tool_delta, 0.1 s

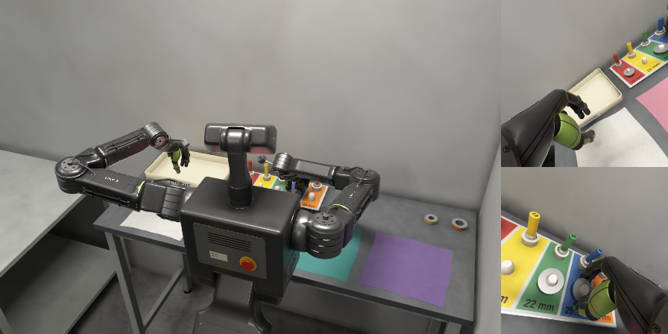R 114 1145 1463, -1 100 -1, 59 1 81, 40, tips 14 18 124, 24 73 125, 6 74 125, -10 43 56, -22 42 51. L -300 1011 1471, 0 100 0, -37 0 -93, 29, tips 15 -25 125, 24 -68 125, 6 -69 126, -10 -40 66, -21 -39 60. Base. Camera 1172, -3 57 82, 100 5 0

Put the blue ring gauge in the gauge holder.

R500500500500500500502t500498500i499502500m500502500r500500500l500500500 L500500500500500500501t500500500i500500500r500500500l500500500 B500500500
